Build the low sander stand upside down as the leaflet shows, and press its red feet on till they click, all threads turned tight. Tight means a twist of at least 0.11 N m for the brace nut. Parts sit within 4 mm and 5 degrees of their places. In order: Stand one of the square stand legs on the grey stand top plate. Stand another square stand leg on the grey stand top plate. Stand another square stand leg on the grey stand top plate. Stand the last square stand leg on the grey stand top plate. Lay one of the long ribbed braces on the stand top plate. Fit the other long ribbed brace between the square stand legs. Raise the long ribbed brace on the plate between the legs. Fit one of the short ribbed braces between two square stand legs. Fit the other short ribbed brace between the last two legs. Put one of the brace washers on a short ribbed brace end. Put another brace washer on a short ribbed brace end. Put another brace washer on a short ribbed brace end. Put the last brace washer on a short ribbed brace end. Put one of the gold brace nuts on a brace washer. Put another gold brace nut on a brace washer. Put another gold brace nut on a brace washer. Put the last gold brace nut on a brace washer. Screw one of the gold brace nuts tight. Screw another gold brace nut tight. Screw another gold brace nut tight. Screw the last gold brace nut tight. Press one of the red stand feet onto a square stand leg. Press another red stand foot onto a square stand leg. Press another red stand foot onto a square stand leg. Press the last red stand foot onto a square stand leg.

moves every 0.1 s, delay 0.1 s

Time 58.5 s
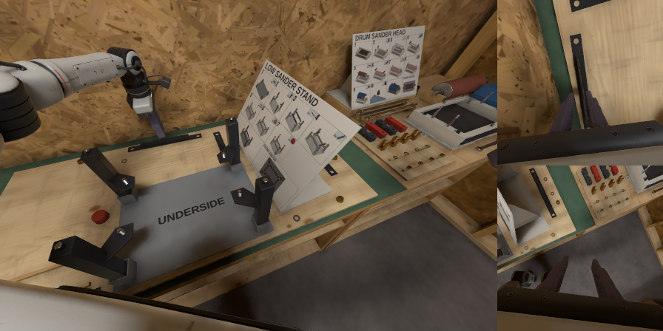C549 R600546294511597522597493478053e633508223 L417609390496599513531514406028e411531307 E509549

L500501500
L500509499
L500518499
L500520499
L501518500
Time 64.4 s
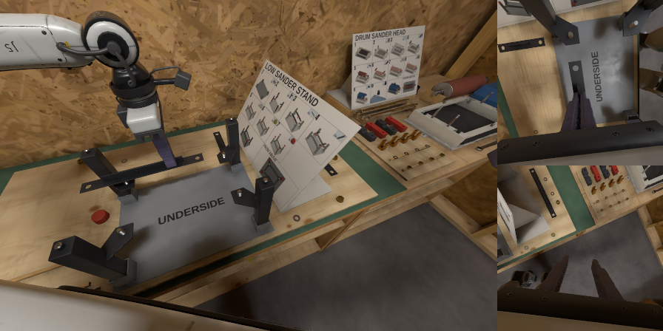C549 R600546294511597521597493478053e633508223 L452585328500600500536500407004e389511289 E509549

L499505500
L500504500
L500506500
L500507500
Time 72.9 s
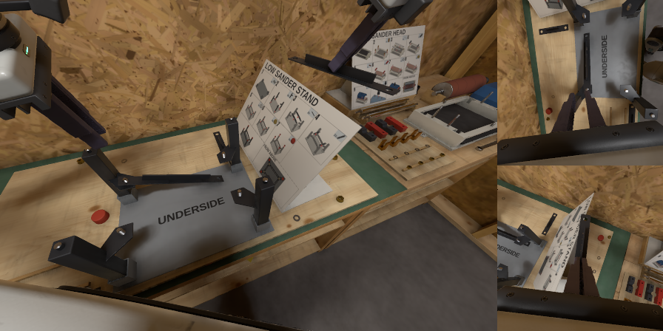C549 R551537364473589538580499560003e601498273 L429555318497597523544523413023e371514265 E509549

R477456464499489500500
R475460461499488500500
R473465458499486500500
R471471456500485500500
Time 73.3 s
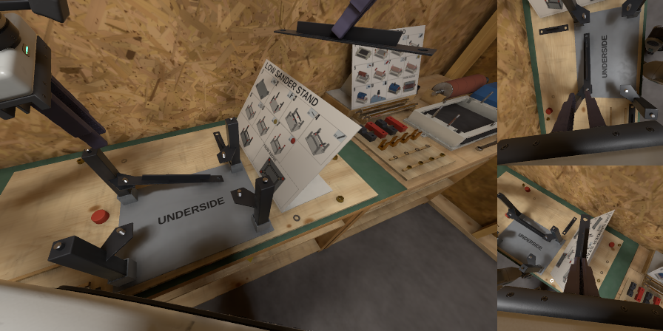C549 R543520350468589532570500571003e598490269 L429555318497597523544523413023e371514265 E509549

R469480452500485501500e503489489
R468489450499484501500e506493489
R469504450500484502500e510501493
R470519453500484502500e514508496
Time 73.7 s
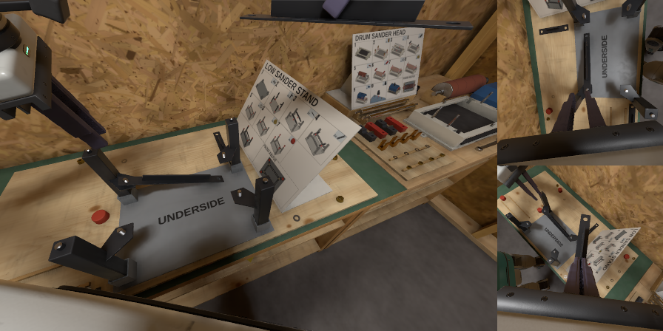C549 R529509330461589524552500585003e599486264 L429555318497597524544523413023e371514265 E509549

R474533460500485502500e516514499
R479544467500487502500e517518501
R484552475499490502500e516522503
R489556483499492502500e515524505
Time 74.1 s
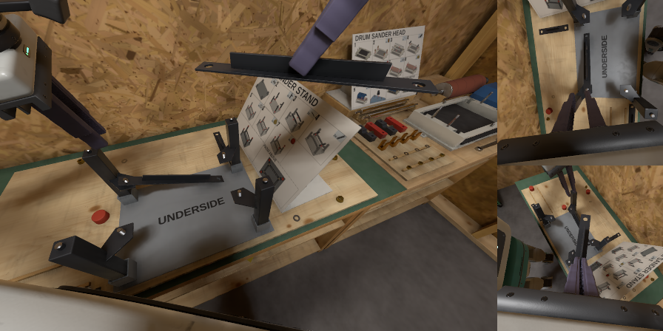C549 R516522309455588514529499596003e606491263 L429556318497597524544523413023e371514265 E509549

R493558489500493502500e513526506
R495557492500494502500e511525505
R498548495500496501500
R499534498500498500500 L500500500
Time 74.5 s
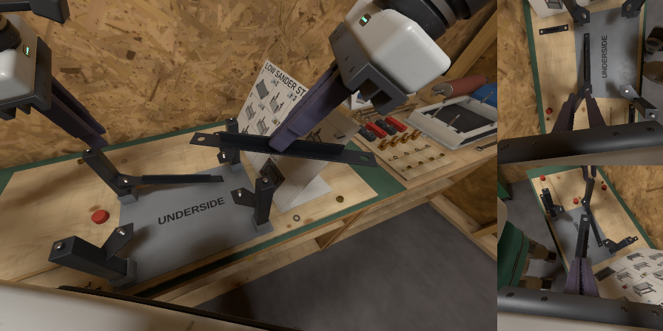C549 R512548303451587509518500598003e612502265 L429555318497597523544523413023e371514265 E509549

R500518500500499500500
R500505500
hold
hold
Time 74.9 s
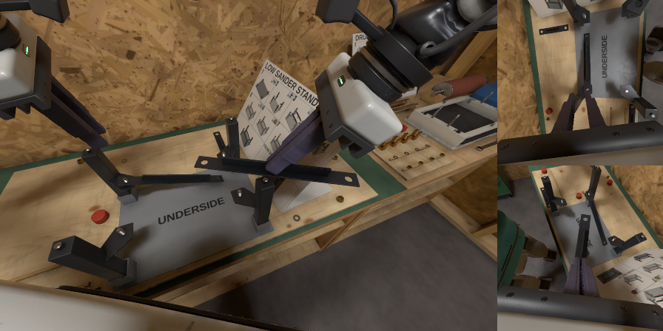C549 R511558302450587508516500599003e613506266 L429555318497597524544523413023e371514265 E509549

B500500504
B500500513
B500500527
B500500541
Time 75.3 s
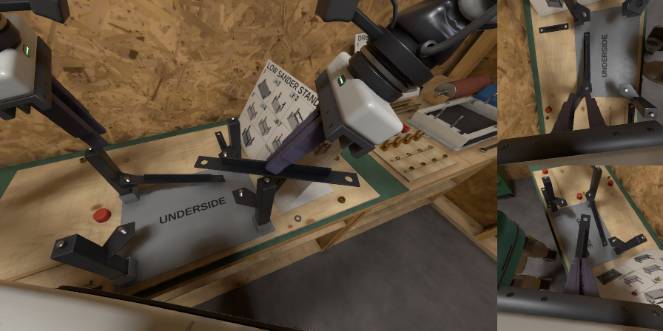C549 R511557302451587508516500599003e613506266 L429555318497597524544523413023e371514265 E509549

R499499500 L498500499 B500500553
B500500562
B500500567
B500500570
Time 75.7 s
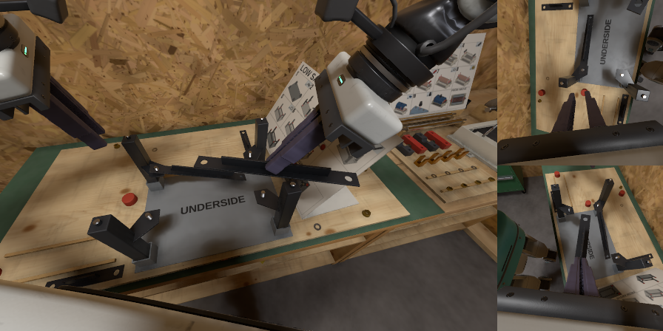C549 R511557302451587508516500599003e612506269 L429555318497597524544523413023e370515261 E509549

R500499500 B500500571
B500500568
B500500561
B500500552
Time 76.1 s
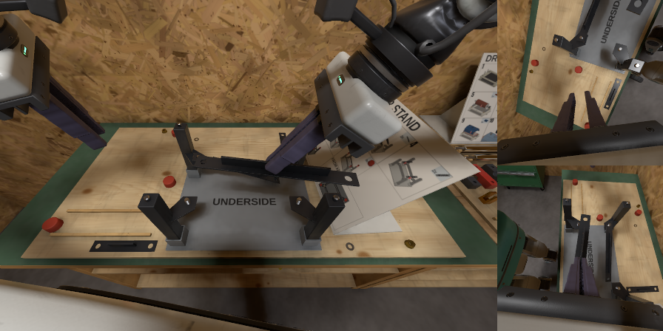C549 R511557302451587508516500599003e613506267 L429555318497597524544523413023e371515264 E509549

B500500541
B500500528
L501500500 B500500514
R502499499 L502500501
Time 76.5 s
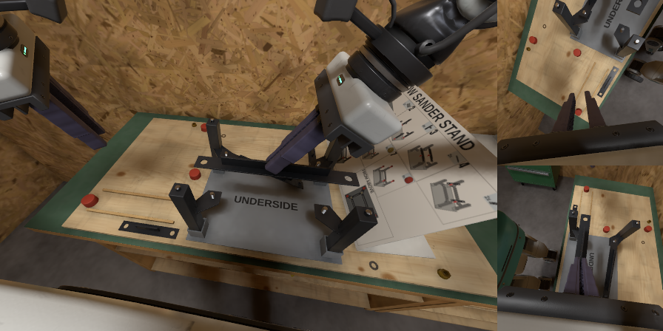C549 R511557302451587508516500599003e613506267 L429555318497597524544523413023e371515263 E509549

hold
hold
R499499500
hold
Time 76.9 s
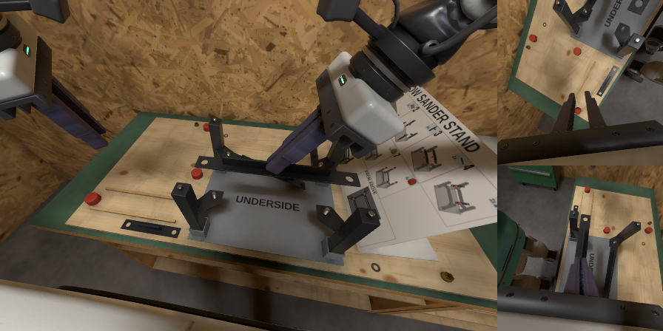C549 R512557302451587508516500599003e613506266 L429555318497597524544523413023e371514265 E509549

hold
R500501500
R500513500
R500528500
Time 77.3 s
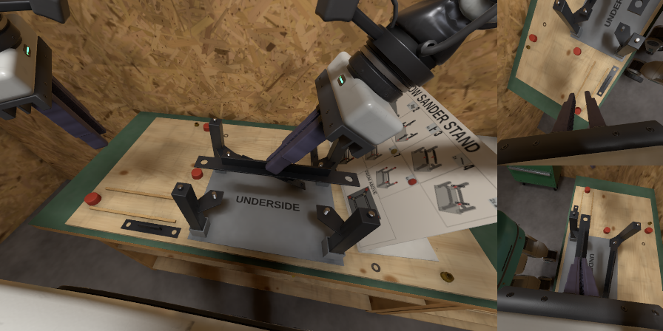C549 R511557302451587508516500599003e613506266 L429555318497597524544523413023e371514265 E509549

R501539501
R501544501
R501539501
R500529500e501510503
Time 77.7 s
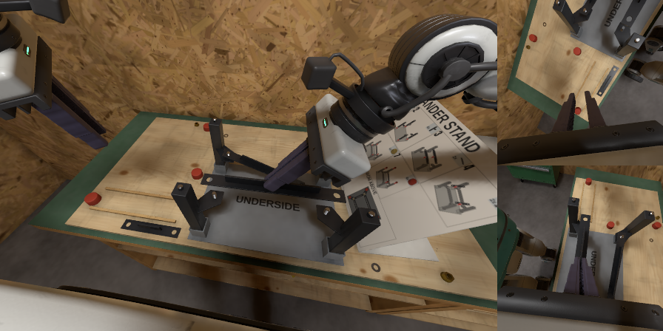C549 R512571302451587508516500599003e614513268 L429555318497597524544523413023e371514265 E509549

R500515500e500503501
hold
hold
hold
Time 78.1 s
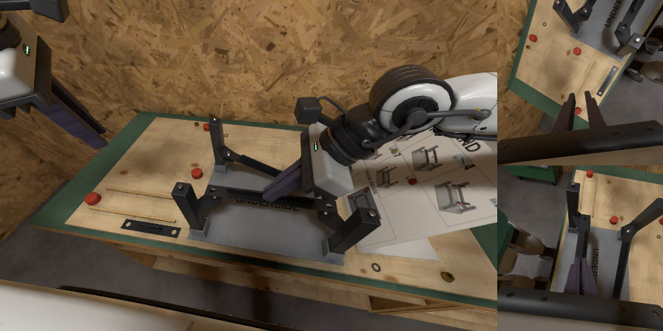C549 R512582303451587508516500599003e614516269 L429555318497597524544523413023e371514265 E509549

hold
R501501500500501501500
R501504500
R501505500
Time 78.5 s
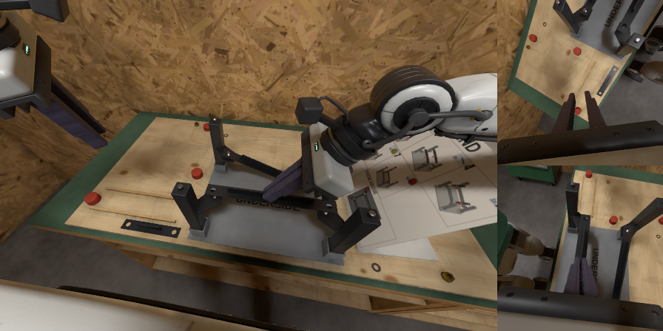C549 R512582303450586508517500599003e615516269 L429555318497597524544523413023e371514265 E509549

R500505500
R500505500
R500505500
R500504500
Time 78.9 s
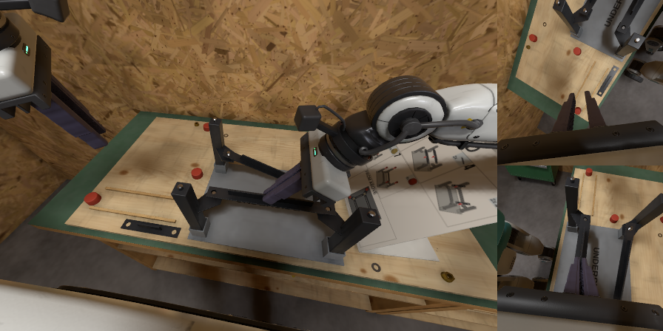C549 R512585303450586508517500599003e615517269 L429555318497597524544523413023e371514265 E509549

R500504500
R500505500
R500505500
R500505499
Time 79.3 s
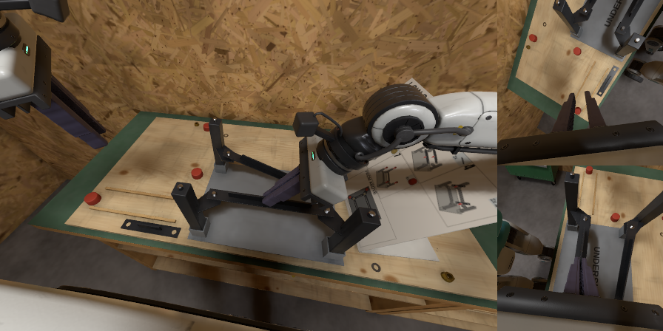C549 R512587303450586508517500599003e615519270 L429555318497597524544523413023e371514265 E509549

R500504499
R500503500
hold
hold
R500500500
